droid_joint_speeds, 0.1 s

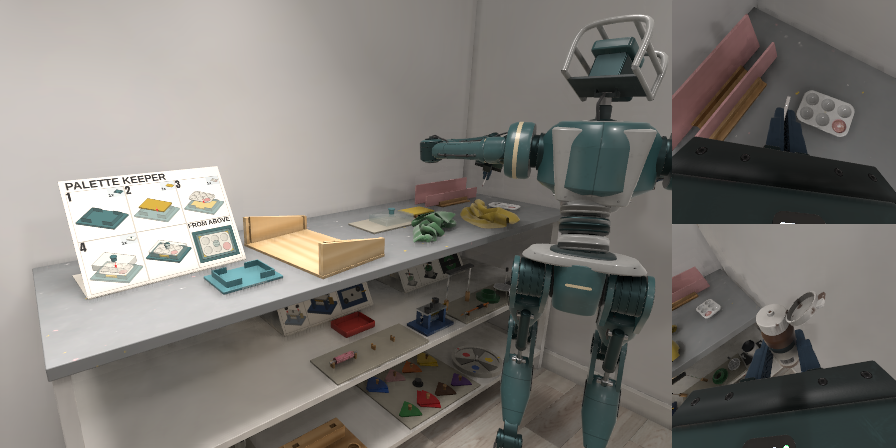R joints 59 80 -62 137 53 -37 -145, 454 -194 184, 72 50 -48, 57 -82 2, 30. L joints 70 77 -68 120 52 -74 43, 497 383 144, 61 20 -77, 3 -97 -23, 3. Torso joints 330. Base. Camera -1435 57 447, 84 47 -27, 49 -87 0

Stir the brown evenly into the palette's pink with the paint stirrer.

[0.00, 0.01, 0.00, -0.01, 0.01, 0.01, -0.01, 0.73, -0.28, -0.78, -0.06, 0.12, -1.11, -0.46, 1.44, 1.00, -0.001, 0.000, 0.000, 0.00]
